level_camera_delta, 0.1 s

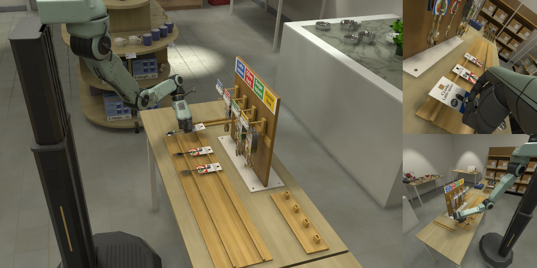R -48 1137 1745, 9 100 1, 25 -2 -97, 0, tips 22 44 128, 25 68 130, 8 52 77, -14 50 69. Base. Camera 1201, 1 55 83, 100 -2 0

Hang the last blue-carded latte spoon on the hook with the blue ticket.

R512482492505501482501t501506497i501495498m500502499r500501498 B500500500
